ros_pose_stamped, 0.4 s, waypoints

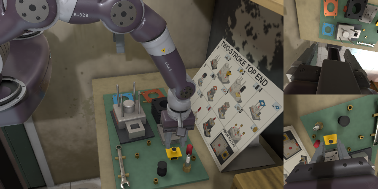R 514 -169 83, 0 0 -100, -100 7 0, 38. L 385 156 300, 0 0 -100, 0 -100 0, 94. Base. Camera 291 -697 677, 17 80 -58, 98 -21 0
right_pose: {position: {x: 0.5139, y: -0.1691, z: 0.0831}, orientation: {x: 0.682, y: -0.732, z: -0.002, w: 0.001}}
right_gripper: {position: 0.0380}
left_pose: {position: {x: 0.3846, y: 0.1556, z: 0.3001}, orientation: {x: -1.000, y: 0.000, z: 0.001, w: 0.000}}
left_gripper: {position: 0.0940}
base: {forward: 0.0000, left: 0.0000, turn_left: 0.000}

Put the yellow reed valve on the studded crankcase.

right_pose: {position: {x: 0.5133, y: -0.1692, z: 0.0524}, orientation: {x: 0.681, y: -0.732, z: -0.001, w: -0.001}}
left_pose: {position: {x: 0.3839, y: 0.1556, z: 0.3002}, orientation: {x: -1.000, y: 0.000, z: 0.001, w: 0.000}}
base: {forward: -0.0001, left: -0.0001, turn_left: 0.000}
